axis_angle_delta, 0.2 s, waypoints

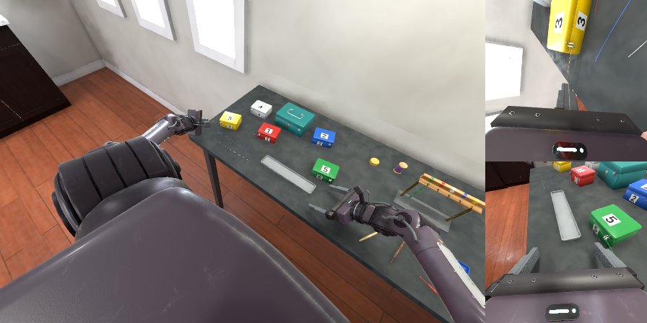R 543 132 896, 0 82 -57, 100 0 0, 110. L 447 751 892, 73 37 -57, -45 -37 -81, 0. Camera 103 61 1573, 38 46 -80, 77 -64 0

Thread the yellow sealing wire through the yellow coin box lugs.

right position: 0.0 0.0 0.0; rotation: -0.54 0.30 -0.79 0.7
left position: 0.4 -0.6 0.1; rotation: 0.53 0.45 -0.71 0.9; gripper: 0.1
